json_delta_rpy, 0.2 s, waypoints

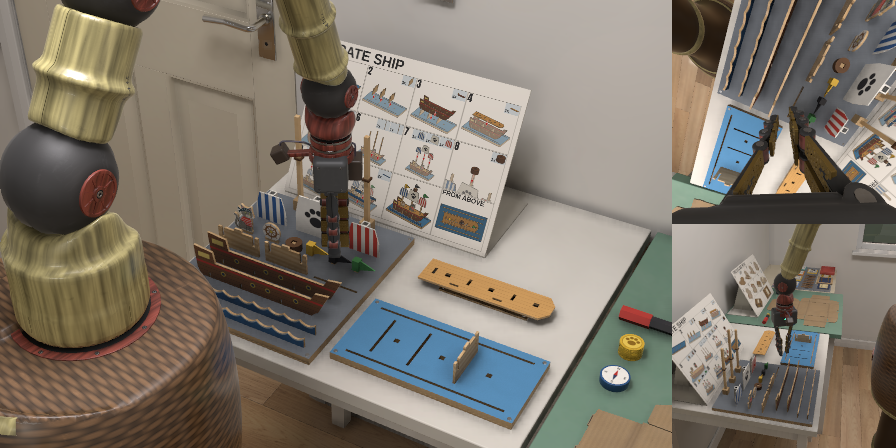R 544 64 112, 0 -1 -100, 78 63 -1, 17. Base. Camera -508 -922 1207, 59 55 -59, 67 -74 -2

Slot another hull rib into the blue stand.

{"arm": {"position": {"x": -0.5, "y": 73.4, "z": 0.4}, "rotation": {"roll": 0.6, "pitch": -0.2, "yaw": -18.0}}, "base": {"forward": -0.5, "left": 0.3, "turn_left": 0.0}}
